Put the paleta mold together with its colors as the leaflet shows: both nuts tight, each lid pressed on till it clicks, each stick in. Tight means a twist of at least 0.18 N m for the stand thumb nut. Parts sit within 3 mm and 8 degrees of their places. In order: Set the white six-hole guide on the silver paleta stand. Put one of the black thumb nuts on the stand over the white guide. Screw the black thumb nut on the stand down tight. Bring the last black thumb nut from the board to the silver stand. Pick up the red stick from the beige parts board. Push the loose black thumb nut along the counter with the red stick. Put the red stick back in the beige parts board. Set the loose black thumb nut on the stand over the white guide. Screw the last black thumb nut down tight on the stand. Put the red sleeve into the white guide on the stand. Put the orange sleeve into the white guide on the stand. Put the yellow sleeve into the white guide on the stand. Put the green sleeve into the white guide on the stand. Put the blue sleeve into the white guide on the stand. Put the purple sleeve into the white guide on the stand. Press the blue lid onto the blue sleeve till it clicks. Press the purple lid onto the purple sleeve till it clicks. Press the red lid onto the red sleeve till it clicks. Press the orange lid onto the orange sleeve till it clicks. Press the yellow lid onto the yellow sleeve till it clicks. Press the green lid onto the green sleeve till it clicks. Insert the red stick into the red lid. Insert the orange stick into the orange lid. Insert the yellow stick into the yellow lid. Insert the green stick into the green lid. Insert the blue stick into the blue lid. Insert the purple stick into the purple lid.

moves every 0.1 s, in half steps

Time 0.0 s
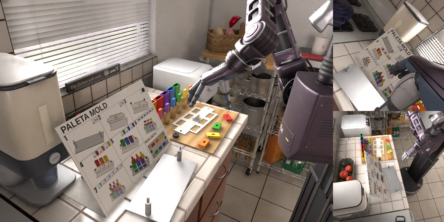C529 R532575401500600500401500514081t513490603i518589604m503590605r489590602l476588586e575510460

R500500498
hold
Ri501500500r500491501l500498501
Rm501500500r500464495l502480506
Ri502500500m502500500r502447473l505455497
Rr502458456l506449473
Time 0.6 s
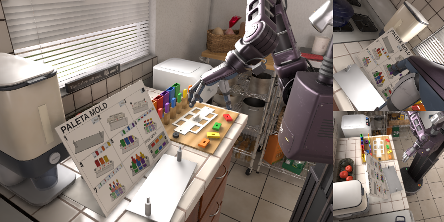C529 R532575401500600500401500514081t513490603i519589604m504590605r489552595l478565591e575510460

Rl503469461
Rl501490471
Rl500500487
Rr500500496l501500495
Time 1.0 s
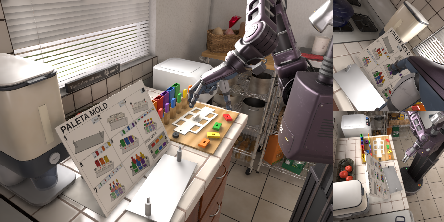C529 R532575401500600500401500514081t513489603i520589604m505590605r491534559l482532553e575510460

hold
R503504495499500498500r500500498
R507508489495498495500r500500499
R513512483490498489500
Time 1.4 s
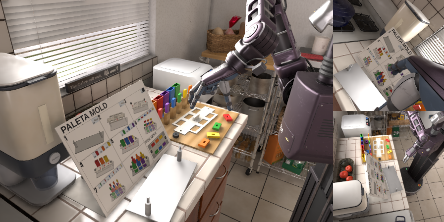C529 R533576401502600499401502514081t513489603i520589604m505590605r491534556l482532550e574510460

R518516478485498484500
R523520473483496479500
R531524468478496474500e463528517
R536522464474496471500e458534520
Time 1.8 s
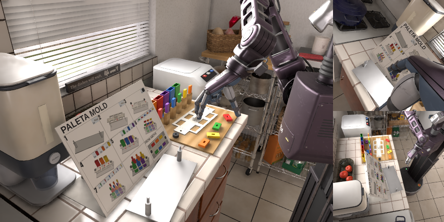C529 R538580395516598487402517510081t513489603i520589604m505590605r491534556l482532550e569514463

R541520459469498466500e453540521
R546514456467498461500e453546523
R553508453464498456500e451554525
R555500454461498451500e450560527
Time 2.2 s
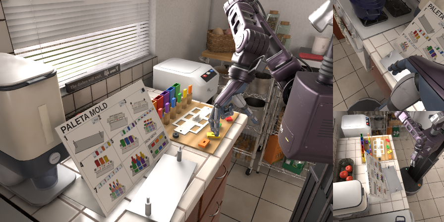C529 R548582386541585466410544502081t513489603i520589604m505590605r491534556l482532550e560523467

R556490456458500446500e450568529
R555476460456504444500e451578531
R550462463453506439500e453586532
R543450469452506434500e457594532
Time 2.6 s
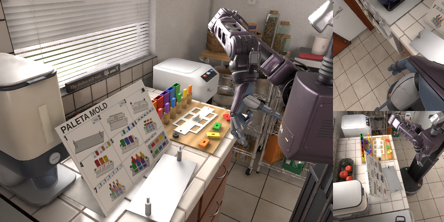C529 R560577377566549443433573485081t513489603i520589604m505590605r491534556l482532550e550538473

R532438479450508430500e461604533
R517428490451512426500e468610535
R500420502450514421500e477618535
R480418516451516418500e485628533
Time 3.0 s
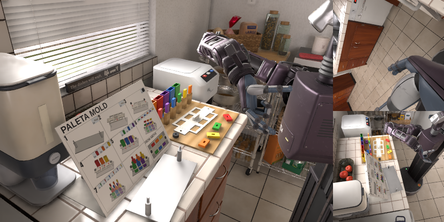C529 R564561374571490431473588460081t513489603i520589604m505590605r491534556l482532550e544559480

R457420532451518416500
R434422551451522409500
R408432570452524403500e526632537
R385448591453528398500e540632537
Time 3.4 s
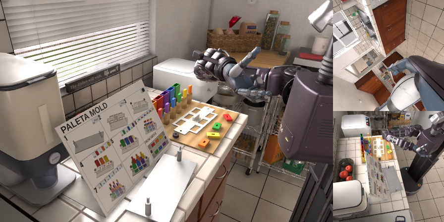C529 R550543384534431436517572432081t513489603i520589604m505590605r491534556l482532550e546584488

R367470611453528391500e556624541
R355496635453528385500e573616545
R356528654451526385500e586606544
R365560670447526384500e598596543
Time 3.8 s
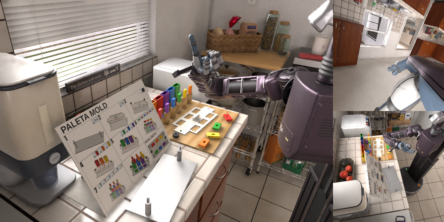C529 R519541412460416463539521410081t513489603i520589604m505590605r491534556l482532550e559607497

R384586675443524389500
R406608678440524392500
R431624677439526398500
R459634671439526404500
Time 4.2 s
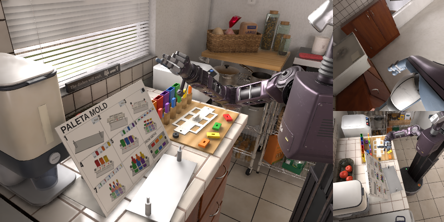C529 R497563450407463500516460410081t513489603i520589604m505590605r491534556l482532550e581620505

R483640665438528410500e613518533
R507636654438532417500e610502532
R526628643438534425500e602490528
R542620630441536430500e593478525
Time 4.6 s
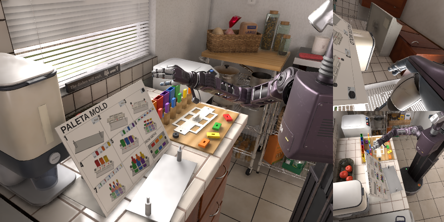C529 R498593484406526522466430437081t513489603i520589604m505590605r491534556l482532550e604621512

R553608618444538434500e586466526
R561592602447540441500e574456525
R564578588452542447500e564448524
R565564576456542452500e552444523
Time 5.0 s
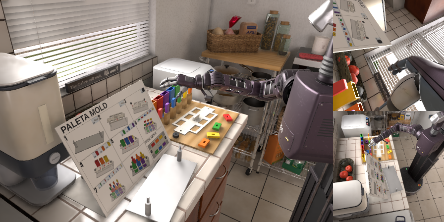C529 R510614506433570525426437479081t513489603i520589604m505590605r491534556l482532550e620613517

R563552563459540457500e540442520
R560542550465540460500e530442520
R554534538468540463500e520440519
R550528529473538467500e515446516
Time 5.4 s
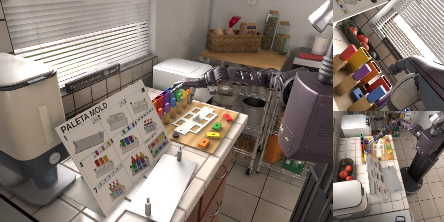C529 R524624517462591518410459516081t513489603i520589604m505590605r491534556l482532550e627601521

R544522521476534471500e503446513
R538518514480532474500e499452512
R533516508481530477500e491456510
R528512505484526480500e492464508
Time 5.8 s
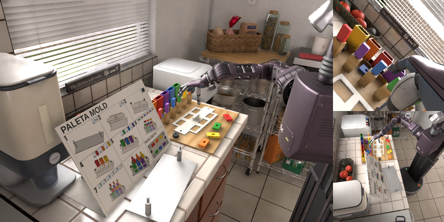C529 R533629520483598509411480542081t513489603i520589604m505590605r491534556l482532550e627592523

R525510500488524481500e488468507
R521508497490520483500e488474505
R516506496491516485500e493482504
R511504497494514490500e489482503
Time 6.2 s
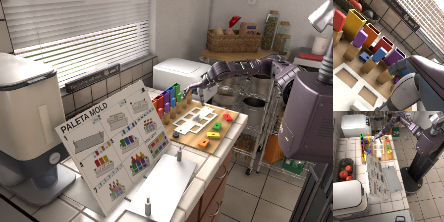C529 R538631520495600502417495555081t513489603i520589604m505590605r491534556l482532550e625587524

R509502496496512493500
R507504496498508493500
R503502497497504495500
R501500496499502498500
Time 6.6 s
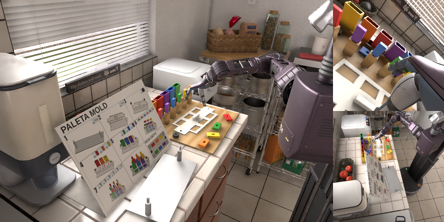C529 R540632520500600500420500560081t513489603i520589604m505590605r491534556l482532550e624584525

R500498498
hold
R500500498
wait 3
R499498496
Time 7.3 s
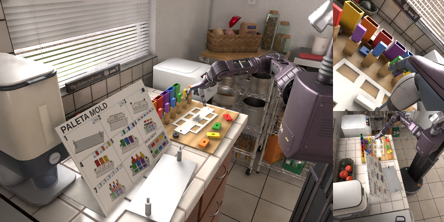C529 R540632520500600500421500561081t513489603i520589604m505590605r491534556l482532550e624585525

hold
hold
R499502498t500501500i500499500m500499500
R500512498495500503500t500512501i500485501m500488500
R500526500490500508500t500511501
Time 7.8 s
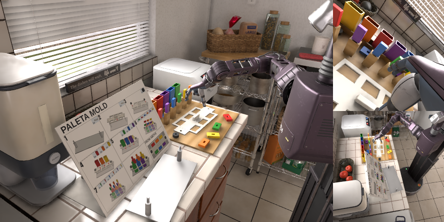C529 R540633519499600499421500561080t513493604i520584605m505586605r491534556l482532550e624585525

R501542502485500511500t500514501i500488500m500488500e527540490
R504554501483502512500t500512500i500489500m500488500e530548487
R500548498486500513500t500512500i500488500m500488500
R500532498492500508500t500512500i500488500m500488500
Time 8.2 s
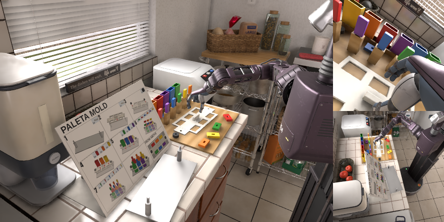C529 R540642520491599488421500561046t513509605i520567605m505569605r491534556l482532550e629592523

R500516498t500511500i500495500m500489500
Rt500503500i500496500m500495500
Rt500503500m500496500
Rt500503499i500497499m500498499r500500499
